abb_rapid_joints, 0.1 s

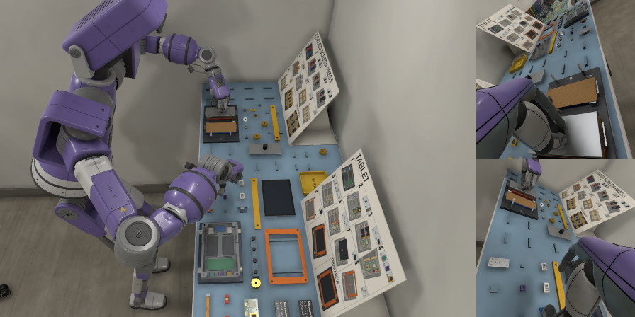R joints 82 59 -77 121 72 -50 0, 416 -110 122, -1 1 -100, 49 87 0, 36, tips 15 11 112, 15 82 114, 6 43 74, -10 40 66. L joints 11 67 -3 99 99 -60 -64, 383 355 52, 3 -1 -100, -47 88 -3, 9, tips 15 -33 124, 23 -55 125, 6 -60 125, -10 -43 55. Torso joints 476. Base. Camera 429 -907 1112, 2 68 -74, 100 -2 0
T_ROB_R: MoveAbsJ [81.7,59.1,-77.4,120.7,71.9,-49.8,0.0], vmax, fine, tool0;
T_ROB_R: g_MoveTo 36.3;
T_ROB_R: Set_thumb [14.8,11.5,112.2];
T_ROB_R: Set_index [15.3,82.2,113.6];
T_ROB_R: Set_middle [6.0,43.4,74.3];
T_ROB_R: Set_ring [-10.2,40.0,65.9];
T_ROB_L: MoveAbsJ [11.1,66.8,-3.0,99.3,98.8,-59.9,-63.9], vmax, fine, tool0;
T_ROB_L: g_MoveTo 9.4;
T_ROB_L: Set_thumb [15.0,-33.1,124.0];
T_ROB_L: Set_index [23.1,-55.5,124.7];
T_ROB_L: Set_middle [6.2,-59.6,125.1];
T_ROB_L: Set_ring [-10.3,-43.1,55.5];
Set_torso [476.5];
Set_base [0.0,0.0,0.0];

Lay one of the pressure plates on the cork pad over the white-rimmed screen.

T_ROB_R: Set_thumb [14.8,11.4,112.2];
T_ROB_R: Set_index [14.6,82.0,113.0];
T_ROB_R: Set_middle [6.0,43.4,74.4];
T_ROB_R: Set_ring [-10.2,40.1,65.2];
T_ROB_L: MoveAbsJ [10.9,66.1,-3.3,99.1,98.0,-59.1,-64.6], vmax, fine, tool0;
T_ROB_L: g_MoveTo 0.0;
T_ROB_L: Set_thumb [15.0,-36.1,123.0];
T_ROB_L: Set_index [23.1,-54.5,124.7];
T_ROB_L: Set_middle [6.2,-57.5,124.1];
T_ROB_L: Set_ring [-10.2,-42.3,56.1];
